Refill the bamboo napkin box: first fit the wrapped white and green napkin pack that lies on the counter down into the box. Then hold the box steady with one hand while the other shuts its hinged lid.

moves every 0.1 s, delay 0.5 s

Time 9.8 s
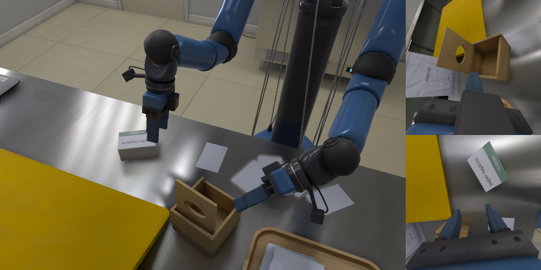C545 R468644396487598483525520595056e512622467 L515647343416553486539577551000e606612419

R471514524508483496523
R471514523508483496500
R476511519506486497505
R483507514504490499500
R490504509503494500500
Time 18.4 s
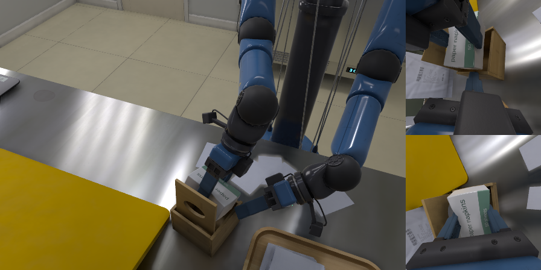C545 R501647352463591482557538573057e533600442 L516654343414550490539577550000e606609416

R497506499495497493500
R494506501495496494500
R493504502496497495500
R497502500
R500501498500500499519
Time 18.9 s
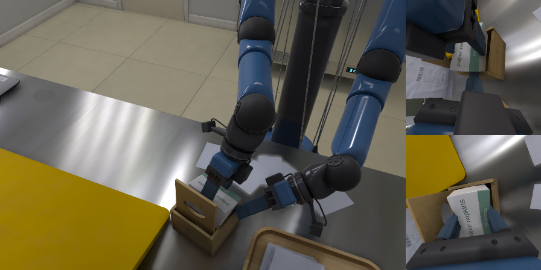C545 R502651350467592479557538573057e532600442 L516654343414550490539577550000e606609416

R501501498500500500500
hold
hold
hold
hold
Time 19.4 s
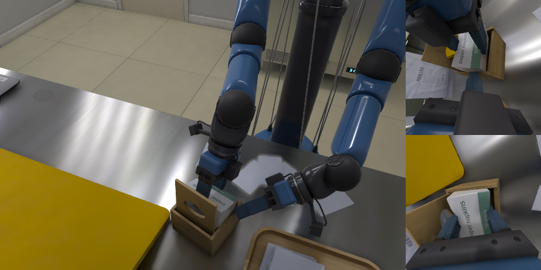C545 R500654351477593470557538573057e529606446 L516654343414550490539577550000e606609416

R500500501
R502493503
R504484506
R505479507 L500504500
R504481505500500500492
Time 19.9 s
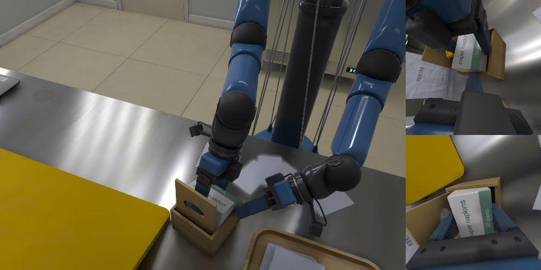C545 R500654350477593470557538573075e529605446 L516654343414550490539577550000e606609416

R502488502
R501494499499500501460
R500496497498500501460
R500496497499500501460
R499497498499500501460
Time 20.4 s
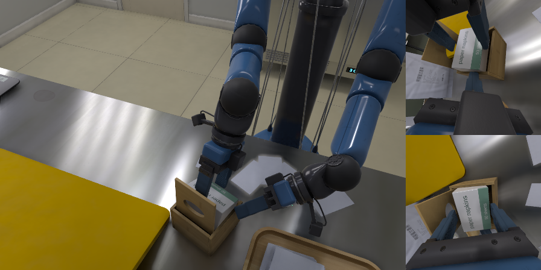C545 R502647353477592470557538573076e530607447 L516654343414550491539577550000e606609416

R500499499500500500460
R500501499500500500464
hold
R500501500
hold
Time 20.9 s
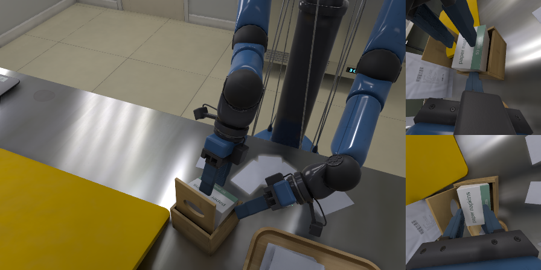C545 R502643352475591468556541572037e530608447 L516654343414550491539577550000e606609416

hold
hold
hold
hold
R499501499
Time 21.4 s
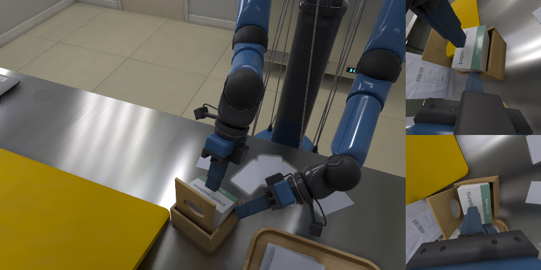C545 R502643352475591468556541572000e530608448 L516654343414550491539577550000e606609416

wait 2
R500500499
hold
R499501498
R494502493500501500500
R489505488500502500500
R491514491500502500500
R496521496
R498524498
R499525499
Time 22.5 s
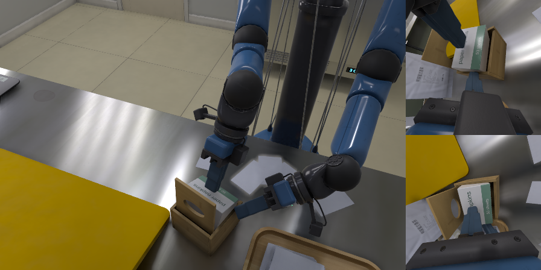C545 R502643351475591468556541572000e530608447 L516654343414550491539577550000e606609416

R499525499
R498523499
R497518497
R496513494
R495509493
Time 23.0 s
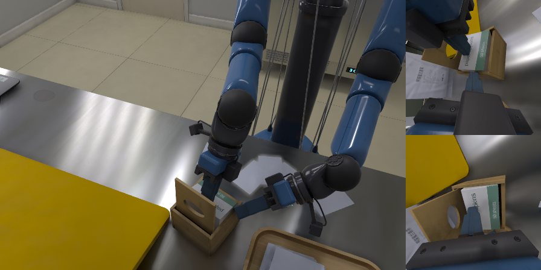C545 R499653348474591468558541571000e529604445 L516654343414550491539577550000e606609416

R495508494
hold
hold
hold
R502492502
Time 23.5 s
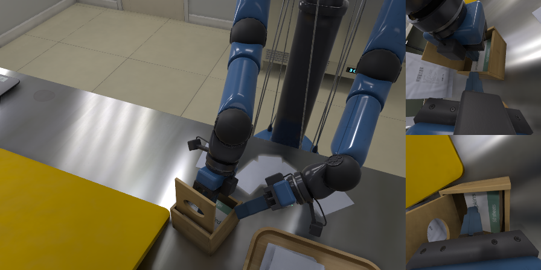C545 R497663346474591468558541571000e528601443 L516654343414550491539577550000e606609416

R504481505
R507469509
R508459511499500499500
R503454510497498498500
R496451507495497498500
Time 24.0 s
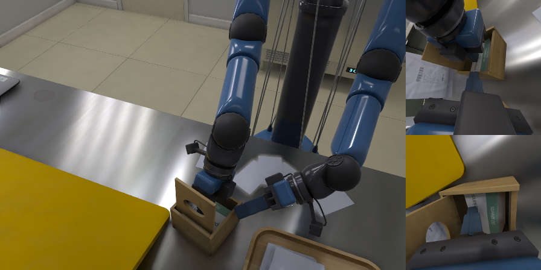C545 R497663346474591468558541571000e527597441 L516654343414550491539577550000e606609416

R491450503493497497500
R489454499493497497500
R480466485495497498500
R474481472
R476497472 L500505500
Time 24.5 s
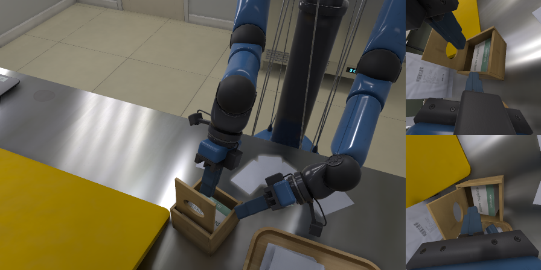C545 R499642351476590464557543570000e529607447 L516654343414550491539577550000e606609416

R483509479
R491518490
R500521500 L500504500
R509517509
R514510516
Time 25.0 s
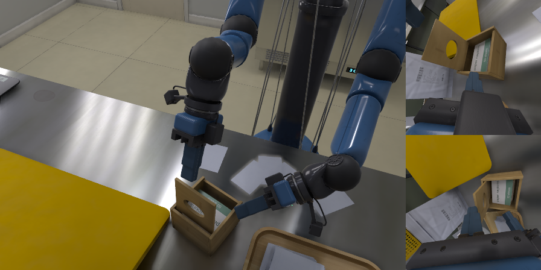C545 R489624343481588456556547569000e522599444 L516654343414550491539577550000e606609416

R517510521
R518513523
R518518521
R516523518
R512524515
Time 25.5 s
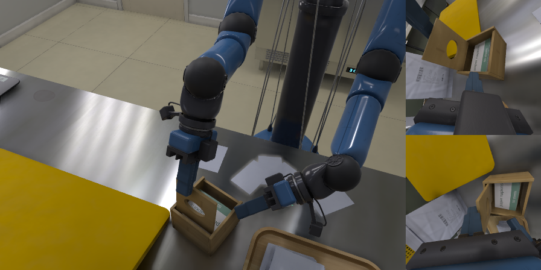C545 R489632343481587455556547568000e521597443 L516654343414550491539577550000e606609416

R509523511
R507521508
R505518505
R503514503
R501511502
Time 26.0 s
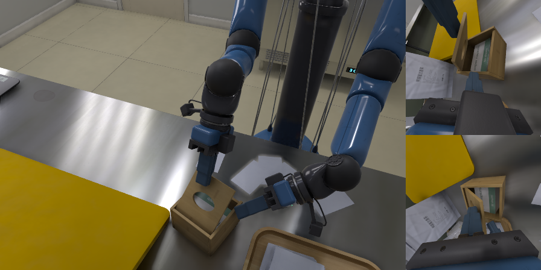C545 R498642354481587455556547568000e527614453 L516654343414550491539577550000e606609416

R500509501
R500506500
R500504499
R500504499
R500504500
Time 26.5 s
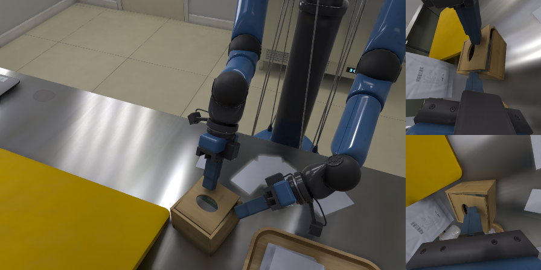C545 R501651358481587455556547568000e529621459 L516654343414550491539577550000e606609416

R500504500
R500504500500500499500
hold
hold
R500494501501500500510 L500494500
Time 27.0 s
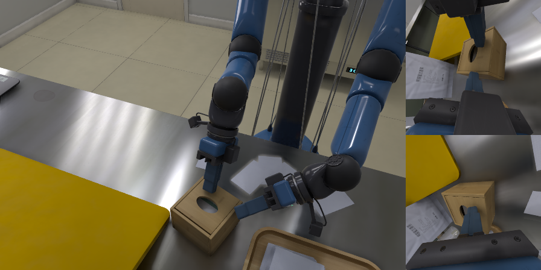C545 R501654358481587455556547568000e529621460 L516654343414550491539577550000e606609416

R501483503501500500539 L502482501500500499537
R503471513 L513470504
R506466525500500500540 L525466508500500500540
R507466531500500500540 L531466511500500500540
R507469530500500500540 L531469511500500500540
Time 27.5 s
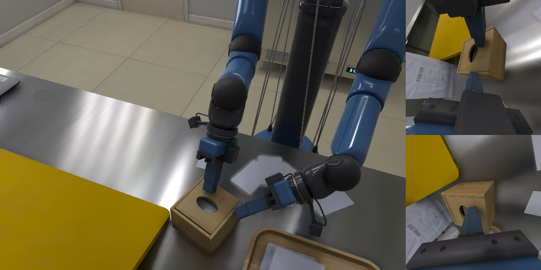C545 R501654358481587455556547568000e529622460 L516654343414550491539577550000e606609416

R505478523500500500540 L525478508500500500540
R502487514501500500529 L515486505501501500540
R500494506 L507493501501501500540
L502498500500500500540
L500500500500500501529
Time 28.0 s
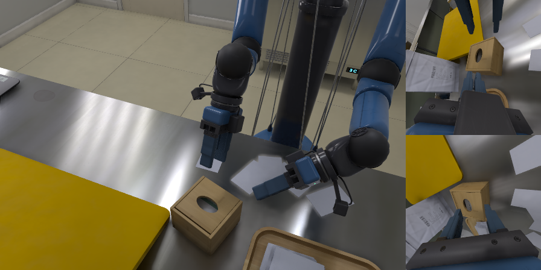C545 R504638369481587455556547568058e530624463 L527638346414551490540577551015e613619422

R501500501
hold
hold
hold
hold
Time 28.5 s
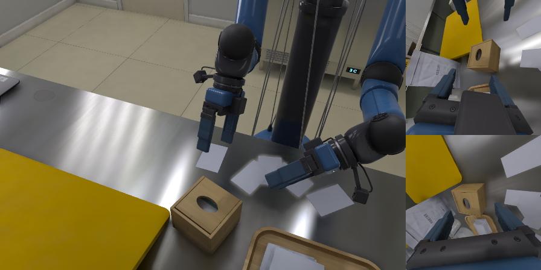C545 R505633374481588456556547569094e531626465 L533633348415551490540576551087e617622424

R500499501
hold
hold
hold
hold
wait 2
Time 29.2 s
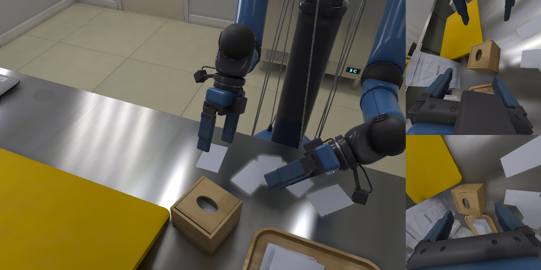C545 R505632374481588456556547569094e531626465 L533633348414550491539577551094e617622424

hold
hold
hold
hold
hold
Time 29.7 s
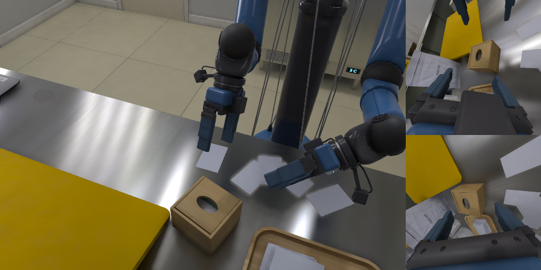C545 R505632375481588456556547569094e531626465 L533633348414550491539577551094e617622424

hold
hold
hold
hold
hold
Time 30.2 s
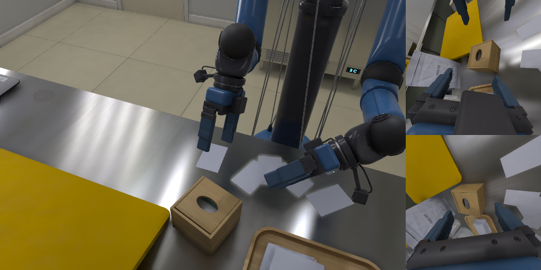C545 R505632375481588456556547569094e531626465 L533633348414550491539577551094e617622424

done
